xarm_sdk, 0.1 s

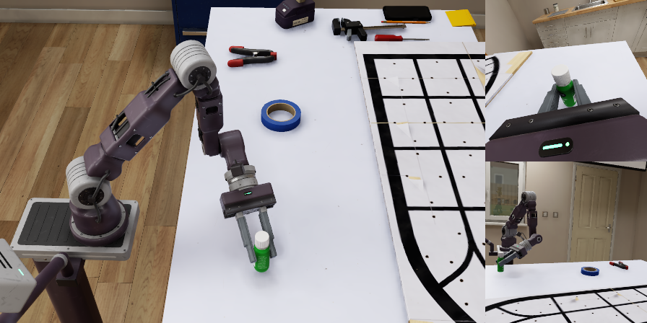R 473 -78 74, 29 -83 -47, -95 -33 0, 32. Camera 471 -811 1073, -4 71 -70, 100 4 -1
arm.set_servo_cartesian([472.9, -77.8, 73.5, -179.9, -61.9, -71.1])
arm.set_gripper_position(249)

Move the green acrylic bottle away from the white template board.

arm.set_servo_cartesian([473.5, -81.4, 61.5, -179.8, -62.0, -71.2])
arm.set_gripper_position(190)
